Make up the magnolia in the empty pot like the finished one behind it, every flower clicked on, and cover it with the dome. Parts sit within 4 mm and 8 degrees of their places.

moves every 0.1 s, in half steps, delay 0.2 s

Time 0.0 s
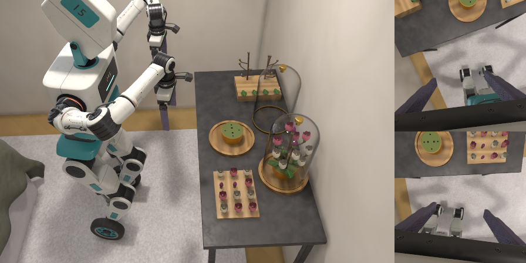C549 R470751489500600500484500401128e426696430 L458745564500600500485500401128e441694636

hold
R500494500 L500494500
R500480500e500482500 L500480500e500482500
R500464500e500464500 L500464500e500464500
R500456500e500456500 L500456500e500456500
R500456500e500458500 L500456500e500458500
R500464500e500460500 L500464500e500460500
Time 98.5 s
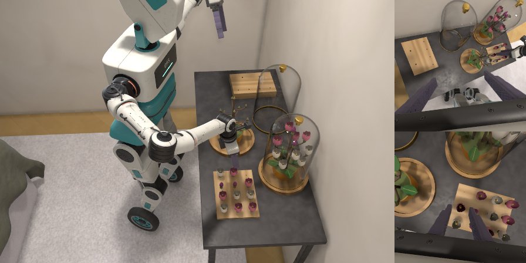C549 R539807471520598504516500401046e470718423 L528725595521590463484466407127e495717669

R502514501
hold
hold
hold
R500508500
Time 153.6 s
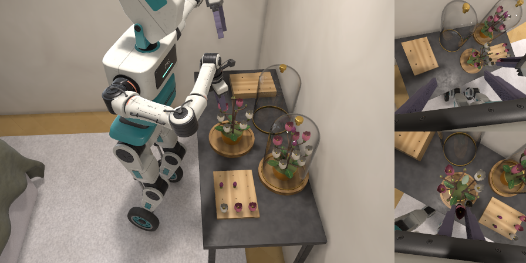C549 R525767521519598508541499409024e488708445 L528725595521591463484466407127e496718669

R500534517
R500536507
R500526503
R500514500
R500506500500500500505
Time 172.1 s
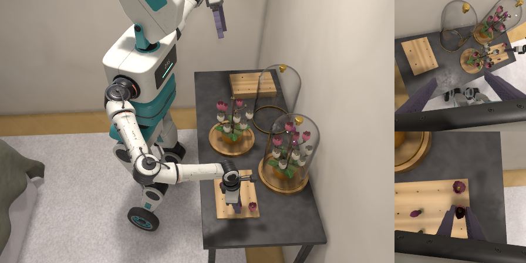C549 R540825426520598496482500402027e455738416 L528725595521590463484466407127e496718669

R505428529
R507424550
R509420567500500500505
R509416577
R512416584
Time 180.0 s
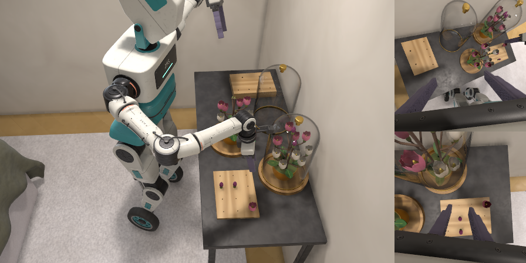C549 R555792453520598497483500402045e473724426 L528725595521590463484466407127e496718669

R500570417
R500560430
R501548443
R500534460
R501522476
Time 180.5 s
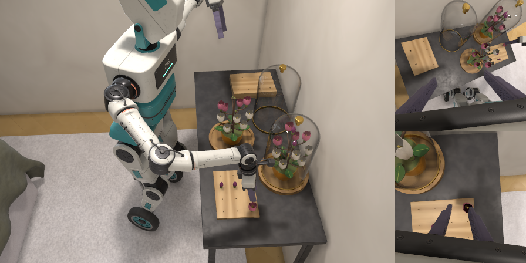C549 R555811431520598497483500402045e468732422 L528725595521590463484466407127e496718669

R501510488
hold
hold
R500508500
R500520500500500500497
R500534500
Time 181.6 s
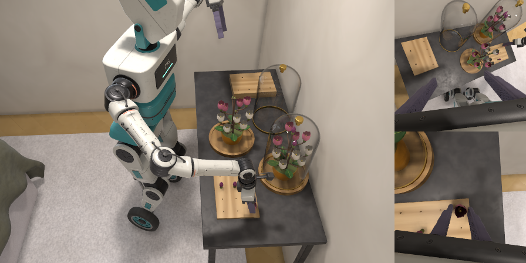C549 R555823426520598496483500402040e468739424 L529725595521590463484466407127e496718669

R500502500500500500496
R500500500500500500496
hold
R500500500500500500496
hold
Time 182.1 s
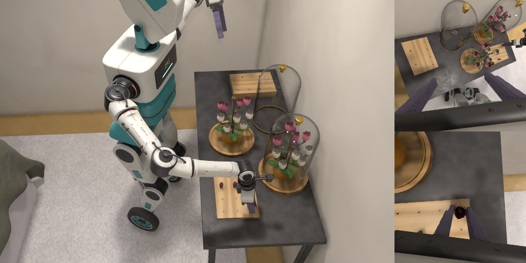C549 R555825426521598496483500402031e469740425 L528725595521590463484466407127e496718669

R500500500500500500496
R500498500
R500488500500500500496
R500474500500500500505
R500452503
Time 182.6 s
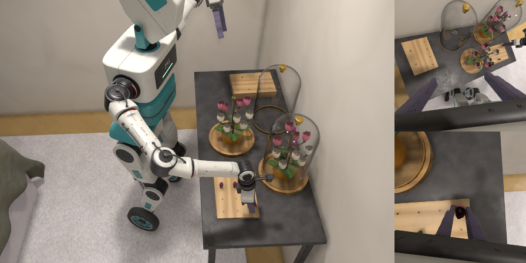C549 R555825426521598496483500402027e469740425 L528725595521590463484466407127e496718669

R499434512500500500505
R496426532
R493424555
R490420573
R490416583
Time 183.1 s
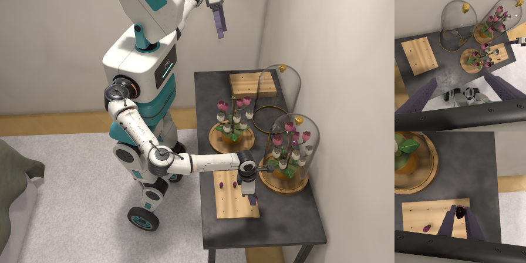C549 R555811430521598496483499402024e467734422 L528725595521590463484466407127e496718669

R489418587
R488420592
R488426596
R490430600
R488436602
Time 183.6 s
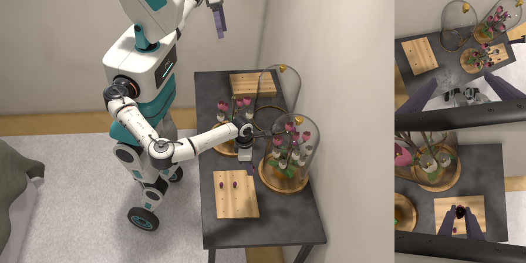C549 R552789452521598495482499402024e470724423 L528725595521591463484466407127e496718669

R486442605
R486444608
R488444609
R488446609
R486446608
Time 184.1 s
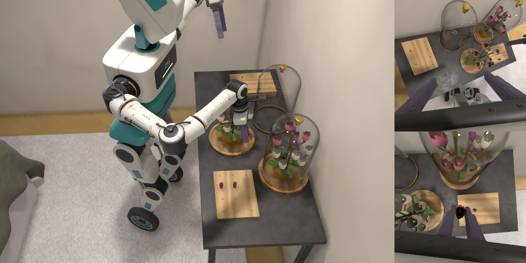C549 R548771480521598495482499402024e480715432 L528725595521591463484466407127e496718669

R486448608
R487454610
R486466615
R486476618
R486488615
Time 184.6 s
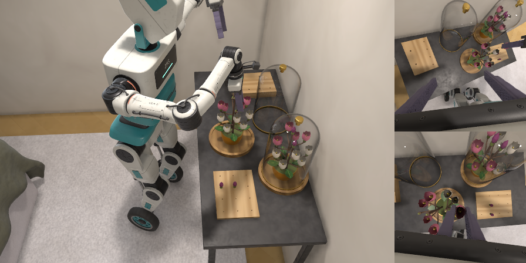C549 R544757511521598495482499402024e491706451 L528725595521591463484466407127e496718669

R486498608
R490510586
R494524561
R496546535
R499560514
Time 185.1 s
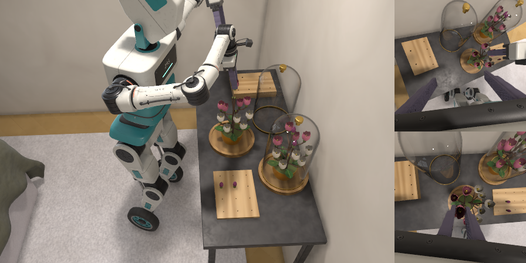C549 R540755540520598495482499402024e498702475 L528725595521591463484466407127e496718669

R500550503
R500534500
R500516500
R500504500500500500505
R498500499500500500505
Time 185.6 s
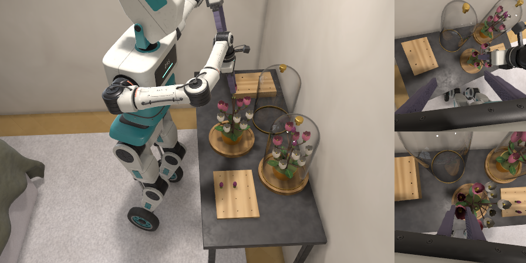C549 R540767545521598496483500402026e499708478 L528725595521590463484466407127e496718669

R498500499500500500505
R501500498500500500505
R501500498500500500505
R500500500500500500505
R500500500500500500505
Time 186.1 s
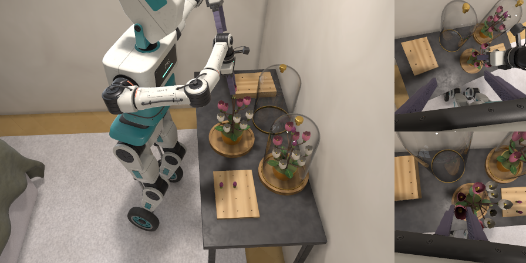C549 R540767545521598496483500402031e499708477 L528725595521590463484466407127e496718669

hold
R500500500500500500505
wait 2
R500506500
R500512500
R500514500
R500516500
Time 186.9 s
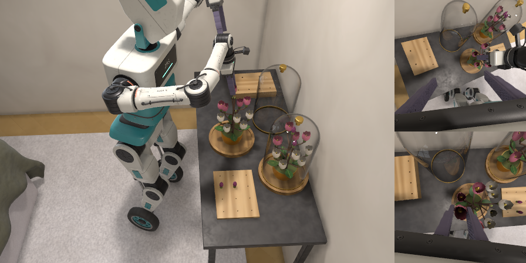C549 R540768545521598496483500402032e499708477 L528725595521590463484466407127e496718669

R499516502
R499516502
R500516500
R500516500
R500514500
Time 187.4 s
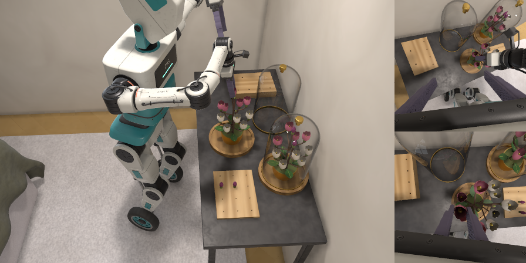C549 R540773545521598496483500402032e500710477 L528725595521590463484466407127e496718669

R500518500
R500518500500500503505
hold
R500518500
hold
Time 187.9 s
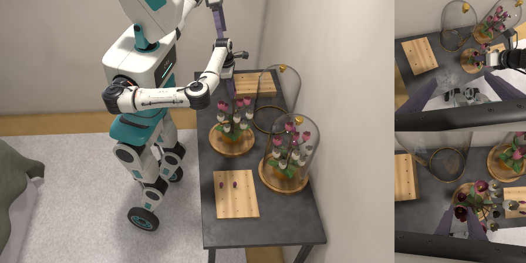C549 R540773545521598496482500402032e500711477 L528725595521590463484466407127e496718669

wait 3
R500510500500500500510
R500502500500500500507
R502490501
R499492502
hold
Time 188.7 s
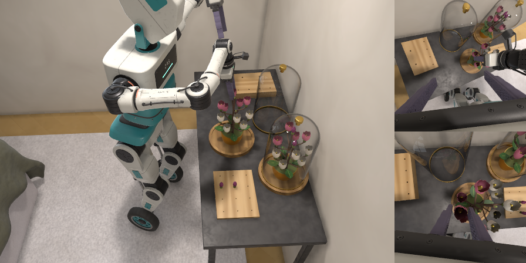C549 R540774545521598496482499402042e500711477 L529725595521591463484466407127e496718669

hold
hold
hold
R500488500
R501474498
R501452498
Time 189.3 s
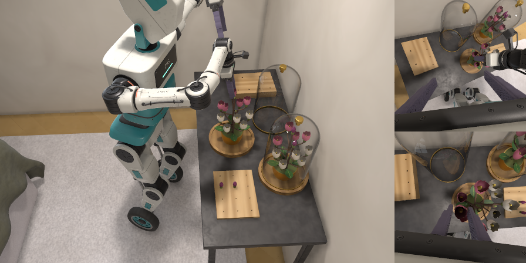C549 R540773545521598496482500402039e500711477 L528725595521590463484466407127e496718669

R499434494
R500430477500504500500
R499436454499508502500
R498442426499514502500
R498452406500518500500
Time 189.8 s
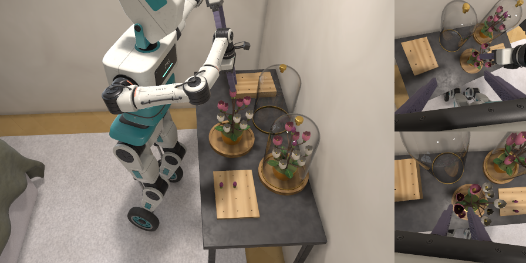C549 R540759543521598496481500402039e498704476 L528725595521590463484466407127e496718669

R498476396502520501500
R499502392500520500497
R499534392499520502500
R498556396499520502500
R499566399499520502500
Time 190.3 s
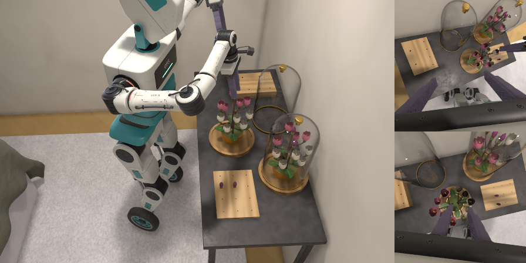C549 R540750518520598493466500406039e492700457 L528725595521590463484466407127e496718669

R499566399500520500500
R499570402500518500500
R498576406499518502500
R500584414499520502500
R499590422498520499497
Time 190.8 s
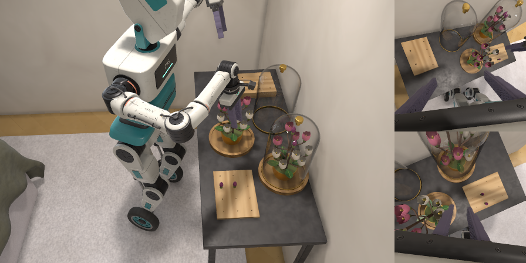C549 R539767489518598490449500414036e483711436 L528725595521590463484466407127e496718669

R499596429498520499500
R498600436500520500500
R499602442500520500500
R498600446500518500500
R498586453498516499500
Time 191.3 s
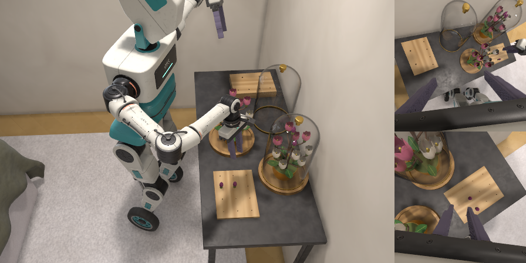C549 R539793468515598486433500425036e474724426 L528725595521590463484466407127e496718669

R499570462498512499496
R499548474500508500500
R499530484500506500500
R500514493
hold
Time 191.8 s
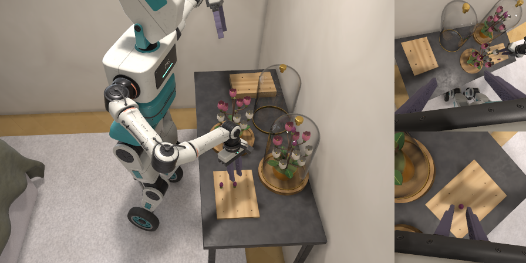C549 R539815457513598484424499435032e470734424 L528725595521590463484466407127e496718669

hold
hold
R502508501
R502520501501500498496
R500534500
R498542499
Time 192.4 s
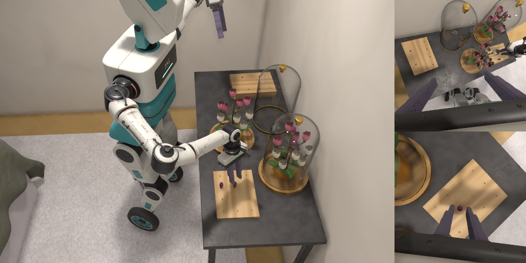C549 R539817456513598484423499436032e470735425 L528725595521590463484466407127e496718669

R500536500
R500526500500498500496
R500514500
R500508500500500500496
hold
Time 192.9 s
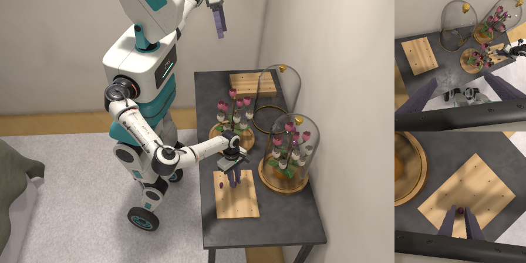C549 R539826456513598484424500436024e470739426 L528725595521590463484466407127e496718669

R500500500500500500496
hold
R500500500500500500496
R500500500
R500500500500500500496
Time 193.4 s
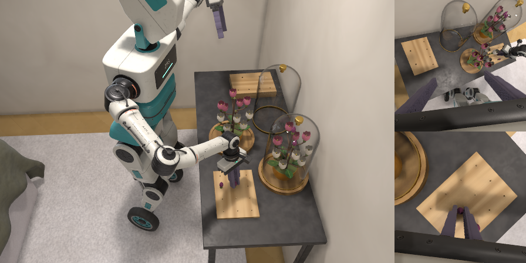C549 R539827456513598484424500435016e470739426 L528725595521590463484466407127e496718669

R500498500
R500488500
R500472500
R500448503
R500428510
R502410527
R503400545
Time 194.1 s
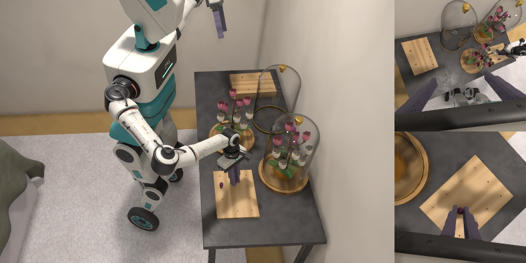C549 R539821456513598484424500435016e470737425 L528725595521590463484466407127e496718669

R502396557e528446516
R502396564e533444523
R503398570e536452532 Le500500500
R503404575
R505410584
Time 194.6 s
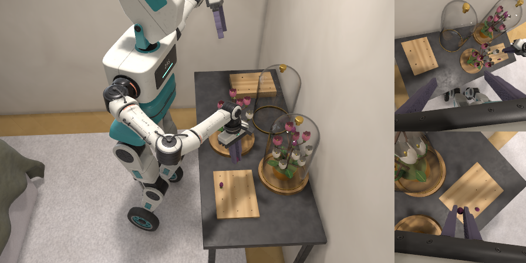C549 R539794468514598484424500435016e476724428 L528725595521590463484466407127e496718669

R504414588
R505416589
R504420591e536434572
R505434596e531436576
R505452599
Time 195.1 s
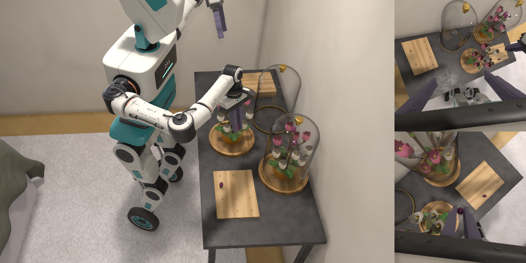C549 R540768491513598484424500435016e487711442 L529725595521591463484466407127e496718669

R504476591
R505498576
R503522552
R501540528
R502540511
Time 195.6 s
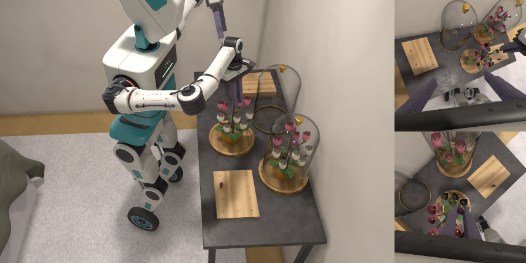C549 R541758516513598484424499435016e495701463 L528725595521591463484466407127e496718669

R500532503
R500518500
hold
hold
R498504499
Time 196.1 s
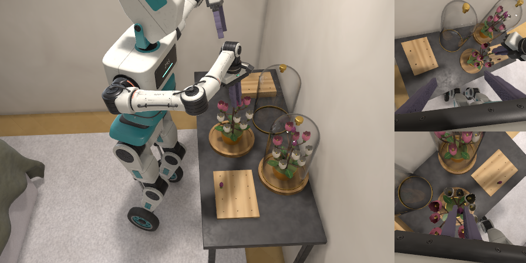C549 R541766520513598484424500435016e496705465 L528725595521590463484466407127e496718669

R498512499
R500516500
R500516500
R500516500
R500516500
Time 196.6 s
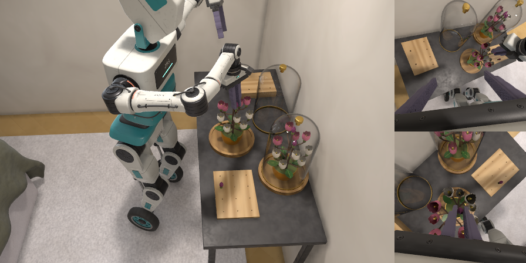C549 R541769520513598484424500435016e497706465 L528725595521590463484466407127e496718669

R500516500
R500516500
R500514500
R500518500
R500518500
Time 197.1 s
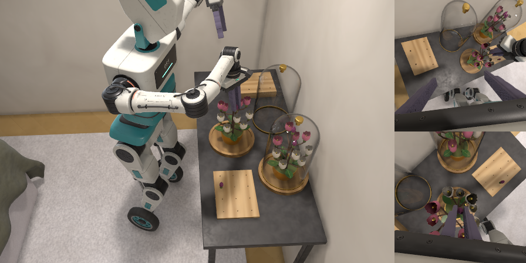C549 R541772520514598484424500435016e497708464 L528725595521590463484466407127e496718669

hold
hold
R494510501
R490502500500500503510
R493502500500500503509
hold
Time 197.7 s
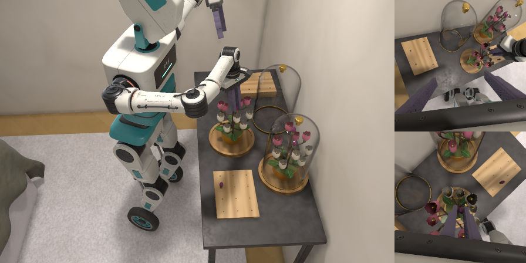C549 R541772520514598484424500435016e497708464 L528725595521590463484466407127e496718669

hold
R500500500
hold
hold
hold
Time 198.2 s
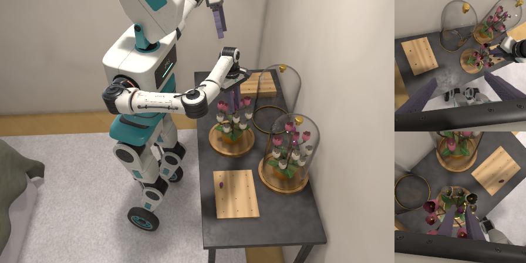C549 R540773520513598484424500435025e497708464 L528725595521590463484466407127e496718669

R500488500
R500474500
R500458500
R500446497
R496450489500498500500
R492462474500494500500
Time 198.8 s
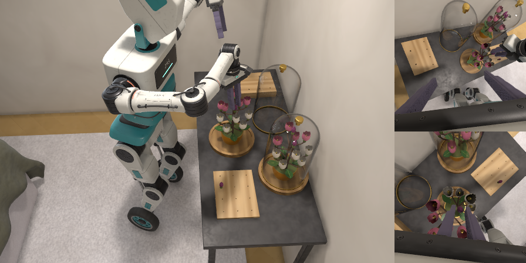C549 R540767520513598484424500435025e496706464 L528725595521590463484466407127e496718669

R489486454500488500500
R484508438500482500500
R482530421500476500500
R480542410500472500503
R479554409499470502500
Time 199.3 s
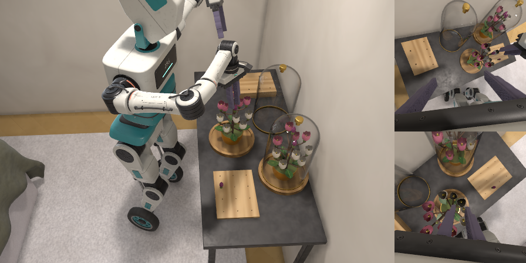C549 R538760510515598485430500429025e492703455 L528725595521590463484466407127e496718669

R479562412499470502504
R479566412500470500500
R479566412500470500503
R478568413499470502500
R477572418499470502500
